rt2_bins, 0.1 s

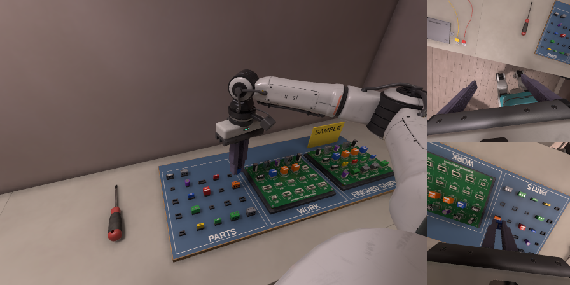R 439 -435 102, 0 0 -100, 22 97 0, 15. L 350 130 396, 0 0 -100, 0 -100 0, 128. Base. Head -42 34. Camera 135 -60 525, 61 -56 -57, -68 -74 0

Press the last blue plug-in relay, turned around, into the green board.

0 121 112 129 129 127 97 255 128 128 128 128 128 128 0 128 128 128 128 128
